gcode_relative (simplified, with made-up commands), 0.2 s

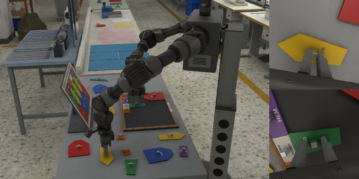R 441 40 29, 0 0 -100, -92 -39 0, 31. L 439 581 21, 0 0 -100, 49 -87 0, 12. Base. Camera -82 1734 955, 27 -86 -42, -96 -29 -2

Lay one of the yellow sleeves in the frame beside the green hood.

T1 G91 G1 X-0.4 Y-0.8 Z19.9
T2 G91 G1 X-0.7 Y-1.7 Z20.7 A-0.1 B0.0 C0.5 S0.0
